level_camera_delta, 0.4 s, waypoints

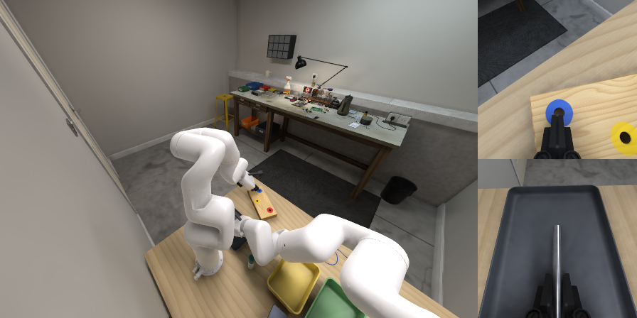R -29 788 441, -45 73 51, 75 0 66, 11. L 103 762 672, 61 79 6, 9 0 -100, 0. Camera 821, 0 62 78, 100 0 0

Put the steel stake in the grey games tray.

R500500500500500500520 L500502500500500500501
